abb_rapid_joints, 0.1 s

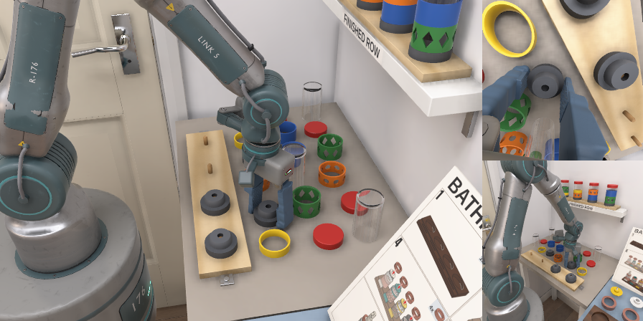R joints -15 15 128 6 41 -50, 397 115 13, -9 5 -99, -86 49 10, 55. Torso joints 32. Camera 509 -570 639, -16 79 -59, 99 16 -5
MoveAbsJ [-14.8,15.4,128.1,6.2,40.7,-50.3], vmax, fine, tool0;
g_MoveTo 55.4;
Set_torso [32.5];

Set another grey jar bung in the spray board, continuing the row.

MoveAbsJ [-14.8,14.7,127.9,6.1,41.7,-50.1], vmax, fine, tool0;
g_MoveTo 49.6;
